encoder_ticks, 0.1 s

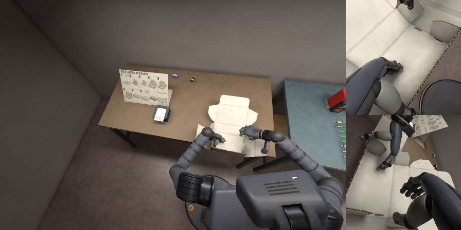R joints 35 41 -53 110 59 -59 -21, 471 -87 965, 12 0 -99, 33 94 4, 44, tips 15 18 124, 21 76 125, 4 76 125, -13 77 122, -28 78 109. L joints 9 18 -25 105 40 -87 12, 392 83 884, -48 -16 -86, -80 48 35, 96, tips 15 10 123, 21 -106 124, 4 -106 125, -12 -107 121, -28 -103 103. Torso joints 829. Base. Camera 44 220 2022, 42 19 -89, 23 -97 -10
2450,2511,1447,3299,2722,1380,1809,44,15,18,124,21,76,125,4,76,125,-13,77,122,-28,78,109,2154,2258,1760,3245,2500,1058,2181,96,15,10,123,21,-106,124,4,-106,125,-12,-107,121,-28,-103,103,829,0,0,2048

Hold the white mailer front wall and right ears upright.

2502,2524,1441,3224,2849,1370,1615,45,15,17,124,21,77,125,4,76,125,-13,77,122,-28,79,109,2163,2252,1756,3215,2513,1048,2175,86,13,6,124,21,-106,124,4,-106,125,-16,-108,122,-28,-105,102,828,0,0,2048
